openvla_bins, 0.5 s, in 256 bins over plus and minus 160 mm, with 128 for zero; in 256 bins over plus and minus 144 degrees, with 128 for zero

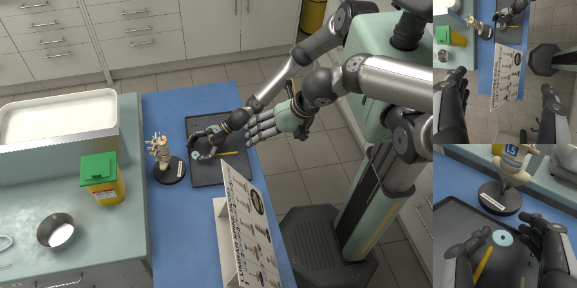R -86 30 1535, -78 59 23, -54 -81 24, 48, tips 0 -34 145, 23 33 146, 0 32 146, -23 33 146. L 152 -21 934, -24 39 89, 97 2 25, 126, tips 0 76 145, 23 -74 147, 0 -74 147, -23 -74 147. Base. Camera 1274, -4 -61 -79

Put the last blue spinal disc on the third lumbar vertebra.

129 136 140 128 129 129 98 128 128 128 128 128 128 128 128 128 128 128 128 128 128 128 128 128 128 255 128 128 128 128 128 128 128 128 128 128 128 128 128 128 128
